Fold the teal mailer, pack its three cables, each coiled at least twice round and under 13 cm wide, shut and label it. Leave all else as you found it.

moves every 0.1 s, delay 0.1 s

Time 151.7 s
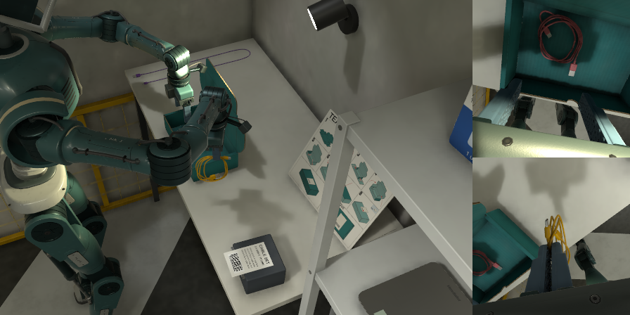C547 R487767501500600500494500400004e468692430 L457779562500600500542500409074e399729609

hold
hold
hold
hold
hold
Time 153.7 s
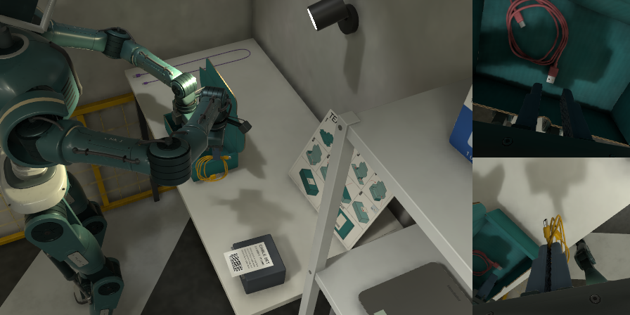C547 R487767501500600500494500400003e468692430 L461799551500600500552500415025e403738597

L500525500
L500524501500500499475
L500515501
L500505500
hold
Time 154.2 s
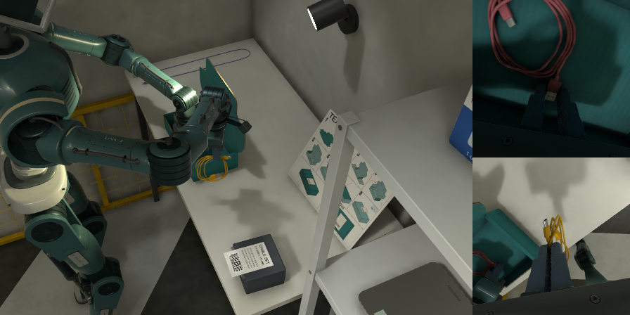C547 R487767501500600500494500400003e468692430 L461809551500600500552500415014e402741594

L500499500500502500500
L501495503502515498500
L501490507503530496500
L501491509504536496500e501487513
L501496509505537498500e501487511
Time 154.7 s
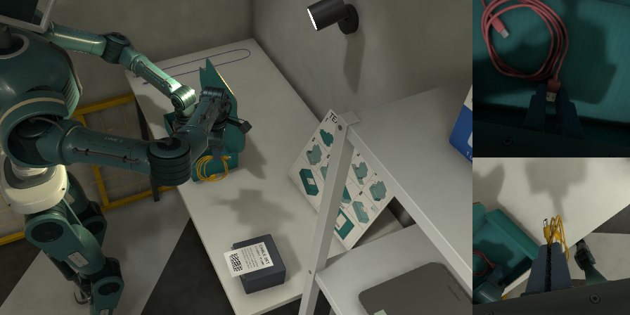C547 R487767501500600500494500400003e468692430 L461807553505600502525501403013e402738598

L502499509506537499500e502489508
Re500496502 L502499508505537499500e501490508
L502499508505538499500e499490509
L502500508505538499500e500490508
L503500508506537499500e501489507
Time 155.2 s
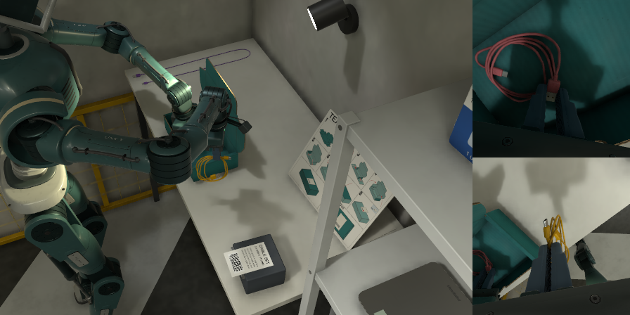C547 R487767501500600500494500400003e468691431 L462806557511599506456510411013e402732603

L504500507506537500500
L505500507507537501500
L504500507507537501500
L505500506507537501500
L505501506507536501500
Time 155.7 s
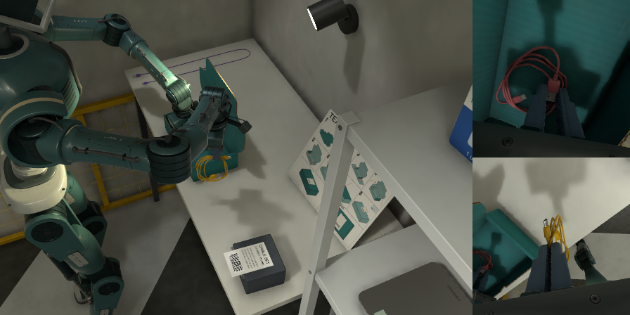C547 R487767501500600500494500400003e468691431 L464806561516598508409518461013e404727605

L504504505506529501500
L503507504504520500510
L502506502502511500500
L501502501501504500511
L499499500
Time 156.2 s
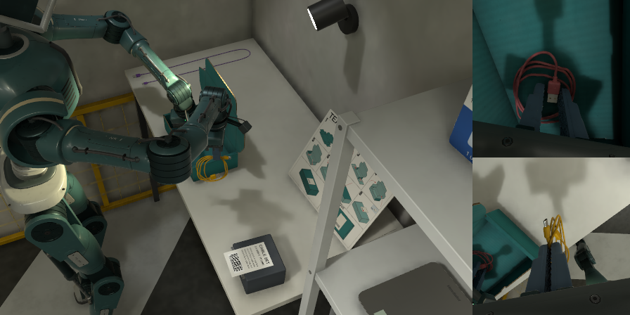C547 R487767501500600500494500400003e468691431 L466808563519598508402519501026e404726604

L497495500500499500503
L495483499e501488506
L494471497500499500503
L493468496500498500500
L493471497499494500506
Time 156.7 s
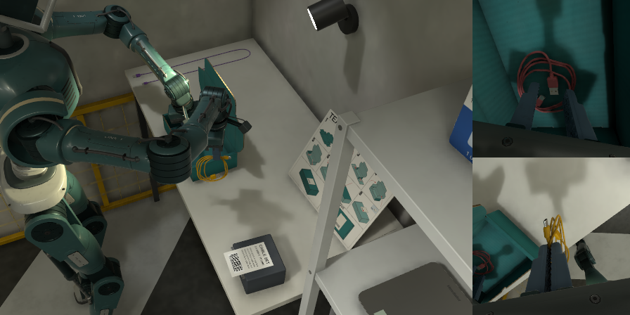C547 R487767501500600500494500400003e468691431 L464799562519598508402519500032e404720608

L495478498497482500500
L496485499496469501506
L496489499495464501500
L496491499495463501506
L496492499495462501500e502501497
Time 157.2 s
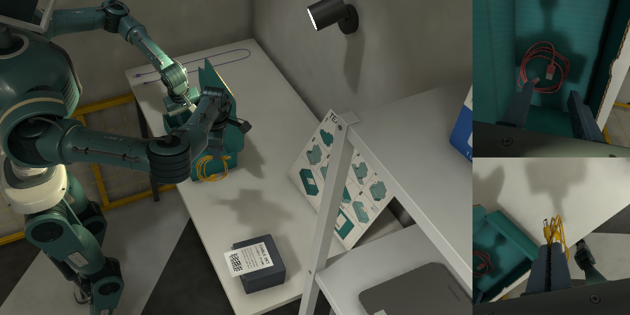C547 R487767501500600500494500400003e468691431 L461789561514599510412517455048e404720608

L497492498495463500506
L498491498495463500500
L496492498495463501506
L496491499495463501500
L497491499496463501506
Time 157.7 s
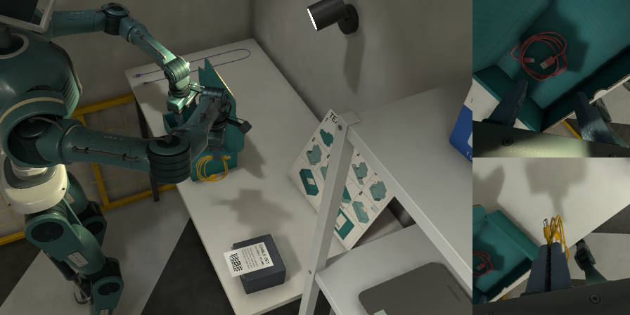C547 R487767501500600500494500400003e468691431 L460785560505600508462509408062e403722608

L497492498496463500500e499501501
L497492497495463500506
L497491498495463500500
L498492498495465501500
L499495499497479500500
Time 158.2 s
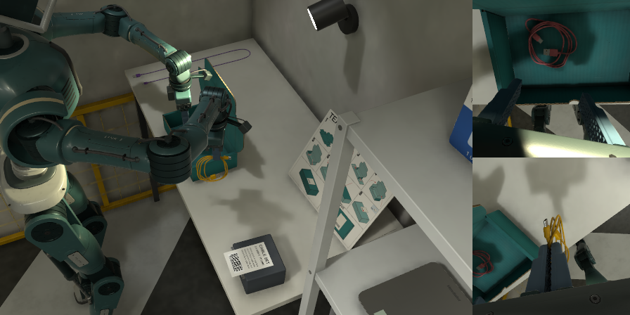C547 R487767501500600500494500400003e468691431 L458780559501600501530501405074e402724608

L500499500499493500500
hold
hold
hold
hold
R495495514500479500500 L489501520500500500493
